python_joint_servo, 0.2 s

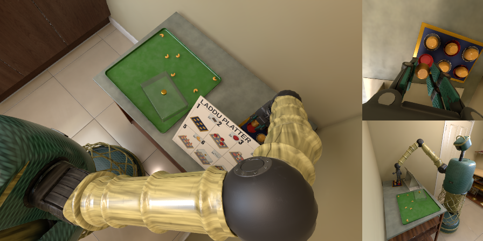R joints 157 40 -23 100 147 45 12, 599 -678 102, 0 1 -100, -46 -89 -1, 33. Torso joints 599. Base. Camera 225 -447 930, 27 8 -96, 42 -91 4
arm.servo_j([2.740, 0.703, -0.397, 1.746, 2.563, 0.789, 0.215])
arm.gripper.move(0.033)
torso.move(0.599)
base.move(0.000, 0.000, 0.000)

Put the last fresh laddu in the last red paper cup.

arm.servo_j([2.718, 0.714, -0.401, 1.742, 2.549, 0.757, 0.217])
arm.gripper.move(0.028)
